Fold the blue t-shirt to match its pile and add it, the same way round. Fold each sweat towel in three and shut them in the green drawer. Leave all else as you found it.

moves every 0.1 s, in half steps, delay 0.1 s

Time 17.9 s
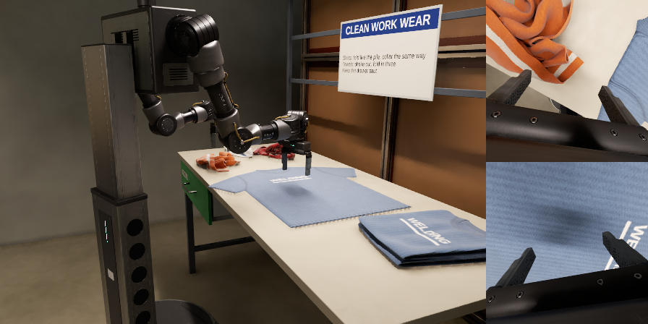C514 R552608635500600500431500572110e491562592 L469601721500600500569500428110e408563677

hold
R506492501503510497500 L502492506503492497500
R516478500509524492500 L506480516508478491500
R520468499512534490500 L509470524510470487500
R521466501514536489500 L508468525510468487500
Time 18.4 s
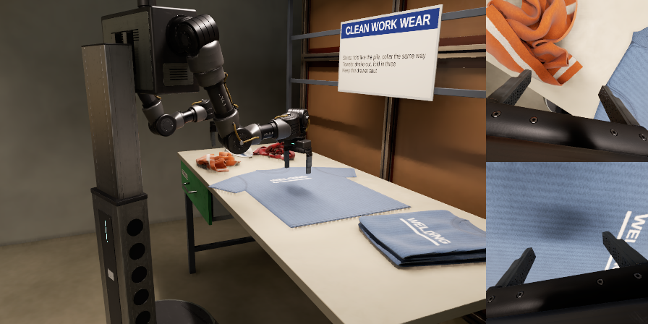C514 R553606635502600503437499577110e491563592 L470599723503600503574500433110e407563677

R521466501514538489500 L509468526508466485500
R523466499514538491500 L510470525508466485500
R523466499514536491500 L510470525508468485500
R523466499515536493500 L508468525506468485500
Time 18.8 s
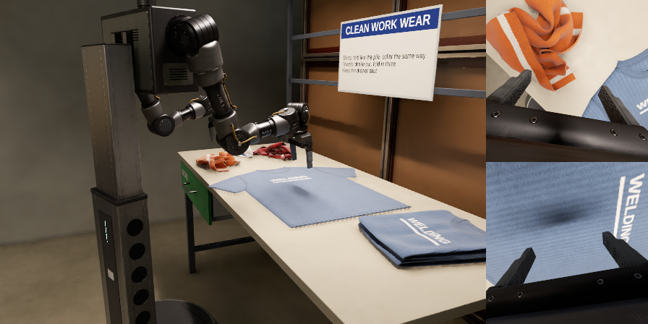C514 R558599635512599511460495591110e489564591 L472593728511599511588495453110e405563679

R522466498515536493500 L508466525504468483500
R522464498515536493500 L508468522504468483500
R522464498516536494500 L508468522504468483500
R522466498516536494500 L508468525504468483500
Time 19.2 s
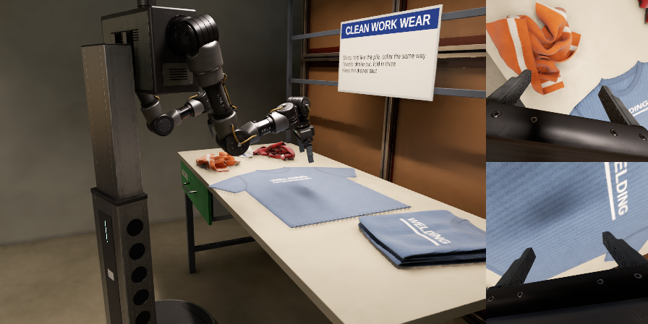C514 R562592635520596517484486598110e489564589 L474586733519596518596486474110e404563682

R520466496517536496500 L508468525502470483500
R520466496517536496500 L505468522502470483500
R519466498517534496500 L504468520500470482500
R519464495516534497500 L505468522500470482500
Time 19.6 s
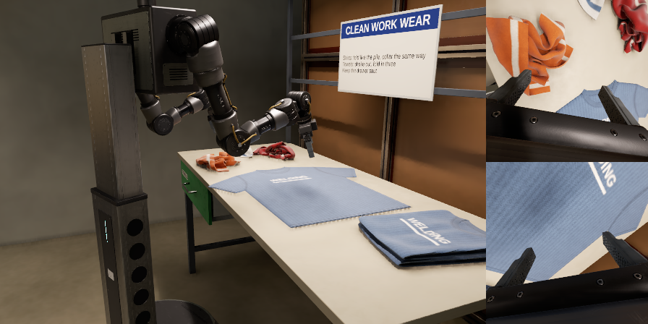C514 R567583635529593523513472595110e489564589 L475578738527593526596473498110e403562685

R516464494517534499500 L505468519499470483500
R516464494520534499500 L505468519498470481500
R516466494520534499500 L504468520498470481500
R518466493518534500500 L501466520498470481500
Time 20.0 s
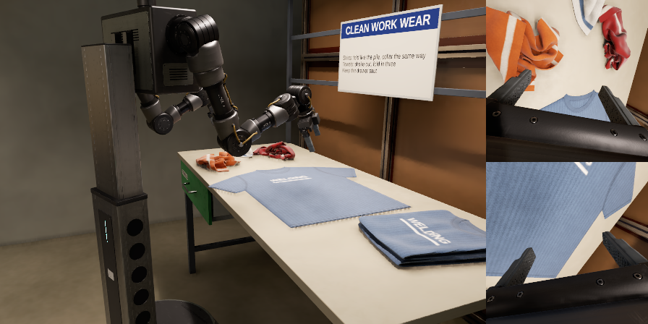C514 R571576633536589527535460585110e490564588 L476572742533589531590460520110e402561688

R516464492518532500500 L501466517496472483500
R515464490518532500500 L501468517495472481500
R514466491518532500500 L501468517495472481500
R514466491520532502500e509498498 L500468516495472481500
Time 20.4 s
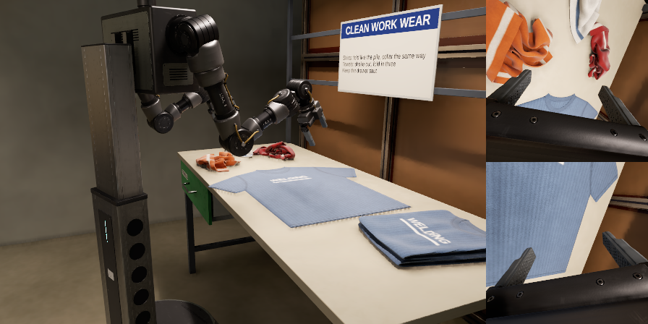C514 R574569632543586529554450568110e492564587 L476565746537586536577450539110e402560691

R512464490520532502500e507498502 L500468516495472481500
R512464490520532502500e510498497 L498468517493472482500
R511466488520532502500 L497468515492474481500
R513466487521532503500 L497468513492474481500
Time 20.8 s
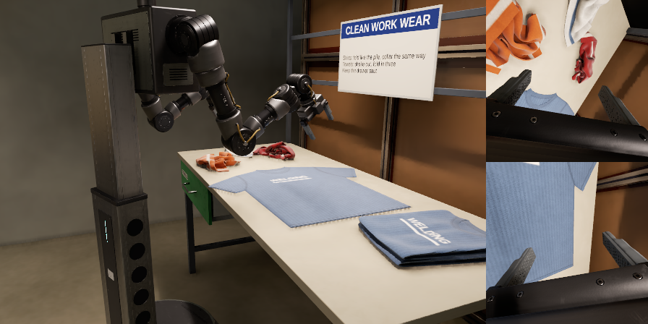C514 R576562630548582530567443549110e494563586 L476559749541582539563443554110e402559694

R511466485521530503500 L499468511492474481500
R510466487521530503500 L497466513490474482500
R510466487521530503500 L495468512490474482500
R508464485522530505500 L495468512489474481500
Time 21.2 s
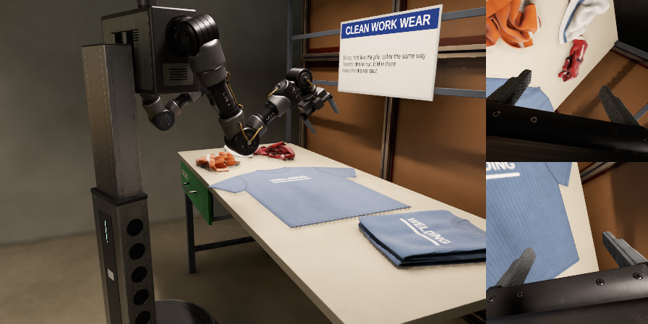C514 R579554627553579531577440520110e497563584 L476551752544579542540440569110e402558697

R508464485522530505500 L493468511489474481500
R507464484521530506500 L495466509489474481500
R507466484521530506500 L494468508489474481500
R506466482521528506500 L492468509488476482500
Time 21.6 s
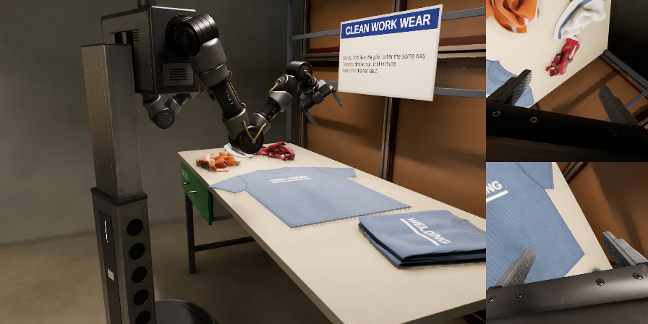C514 R581547624557576531581442493110e501562583 L475545754547576545518442579110e402556700

R506466482521528506500 L492468509488476482500
R504464483522530505500 L492468509488476482500
R504464483522530505500 L491470508488476482500
R505466481521528506500 L491468508486476483500
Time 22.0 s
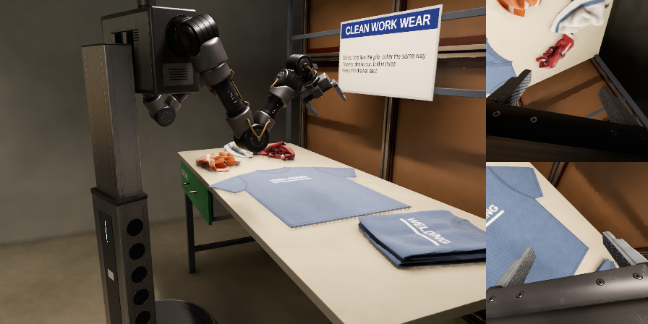C514 R582540621560574531580448470110e505560581 L473539756549574546498448585110e402554704

R505466481521526506500 L491468508486476483500
R503468482522528508500 L489468506486476483500
R503466482522528508500 L489470506486476483500
R502466480520528509500 L489468506486476483500
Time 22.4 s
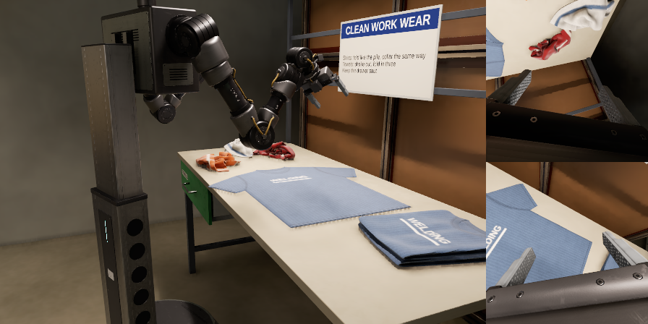C514 R583533617563572530573458447110e510558579 L471532758550572548477458588110e402551709

R503466479520528509500 L489468506483476483500
R503466479522528508500 L489468506483476483500
R503466479522528508500 L489468506484476484500
R505468481522528508500e508488535 L488470505484478484500
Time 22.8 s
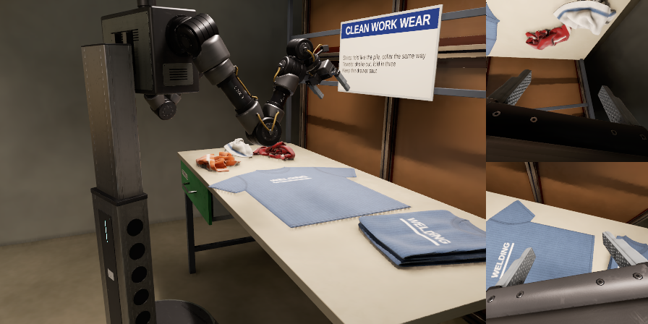C514 R583525612565571528561474425110e516555578 L469525759550571549454474585110e402547714

R504476486517520504500e492492556 L491476505489484486500
Re491498539 L495490504495492494500
R500498500500502500500
hold
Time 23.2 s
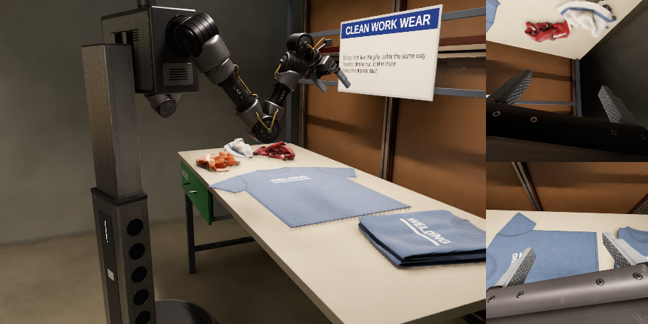C514 R584522610566570527552483417110e516553585 L467521760551571549445483582110e402545717

hold
hold
R499510467499502498500e488508495 L462496511504492499500
R496518436496502498500e478516489 L424494521507486496500
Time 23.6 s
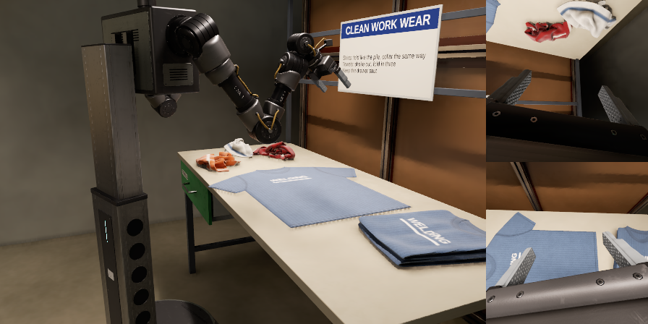C514 R584522609566571527552483416110e516553585 L467521760551571549445483582110e401545717

R492520418493502498500 L404492525512482495500
R493512420493504498500e499516418 L410492523512482495500
R500502438496504495500e533496330 L434494518509486498500
R502508459497502500500e555462275 L461494509506492498500
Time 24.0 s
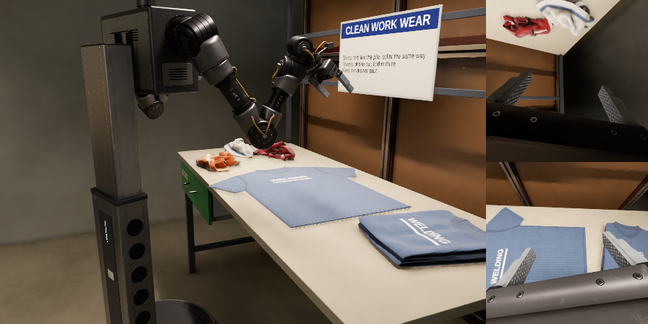C514 R583525594568570522550479416110e513556577 L448520765546565561434479572110e386546720

R501518470497500503500e542454328 L477496504504494499500
R498516473497500503500e512474415 L477496506504494499500
R495506481e494498474 L472500513503494500500
R493502482497500500500 L467502517502494499500
